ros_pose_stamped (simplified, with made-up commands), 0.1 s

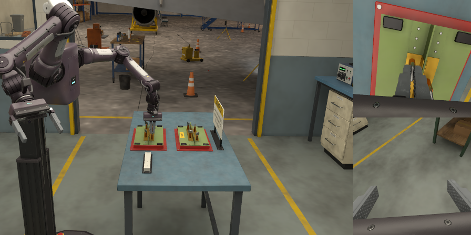R 227 -673 444, 59 -54 -60, -67 -74 1, 110. L 498 316 91, -1 0 -100, -99 -17 1, 5. Base. Camera 653 -1698 853, 0 95 -31, 100 2 3
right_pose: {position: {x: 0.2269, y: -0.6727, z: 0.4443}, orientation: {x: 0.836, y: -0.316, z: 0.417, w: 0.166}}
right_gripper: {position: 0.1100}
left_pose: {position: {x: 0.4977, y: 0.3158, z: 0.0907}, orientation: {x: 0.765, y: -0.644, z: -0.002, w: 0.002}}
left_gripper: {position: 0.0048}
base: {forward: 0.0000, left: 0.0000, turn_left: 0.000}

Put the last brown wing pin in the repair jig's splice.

right_pose: {position: {x: 0.2271, y: -0.6726, z: 0.4445}, orientation: {x: 0.835, y: -0.316, z: 0.418, w: 0.166}}
left_pose: {position: {x: 0.4969, y: 0.3162, z: 0.0883}, orientation: {x: 0.639, y: -0.769, z: 0.002, w: 0.003}}
left_gripper: {position: 0.0005}
base: {forward: 0.0000, left: 0.0001, turn_left: 0.000}
